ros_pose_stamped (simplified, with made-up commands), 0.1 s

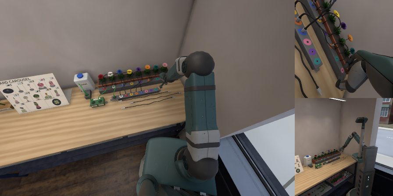R 670 147 166, 23 -24 -94, 80 59 5, 11, tips 18 28 107, 17 65 108, 6 44 75. Base. Head 10 57. Camera 8 185 893, 53 9 -84, 17 -99 0
pose: {position: {x: 0.6705, y: 0.1472, z: 0.1664}, orientation: {x: 0.448, y: 0.878, z: -0.055, w: 0.160}}
gripper: {position: 0.0115}
thumb: {thumb_x: 0.0178, thumb_y: 0.0281, thumb_z: 0.1068}
index: {index_x: 0.0174, index_y: 0.0654, index_z: 0.1080}
middle: {middle_x: 0.0060, middle_y: 0.0438, middle_z: 0.0747}
base: {forward: 0.0000, left: 0.0000, turn_left: 0.000}
head: {pan: 0.172, tilt: 0.998}

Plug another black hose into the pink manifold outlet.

pose: {position: {x: 0.6847, y: 0.1054, z: 0.1240}, orientation: {x: 0.498, y: 0.855, z: -0.063, w: 0.129}}
gripper: {position: 0.0112}
thumb: {thumb_x: 0.0174, thumb_y: 0.0280, thumb_z: 0.1067}
index: {index_x: 0.0168, index_y: 0.0657, index_z: 0.1081}
middle: {middle_x: 0.0059, middle_y: 0.0438, middle_z: 0.0746}
base: {forward: 0.0001, left: 0.0000, turn_left: 0.000}
